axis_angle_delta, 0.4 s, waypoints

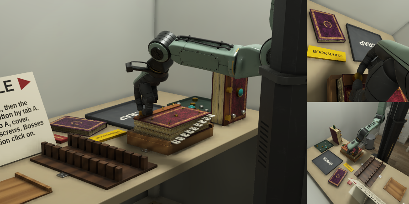R 435 288 91, 0 1 -100, 99 11 0, 7, tips 21 38 128, 24 73 130, 8 54 76, -13 51 67. Base. Camera -1068 545 535, 95 -18 -26, -18 -98 1

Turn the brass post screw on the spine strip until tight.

position: -0.2 0.0 -0.1; rotation: -0.02 0.00 -1.00 32.2; gripper: 0.0; thumb: 0.3 0.8 -0.3; index: 0.1 -0.8 -0.3; middle: 0.0 0.0 0.0; ring: 0.0 0.0 0.0
base: 0.0 0.0 0.0
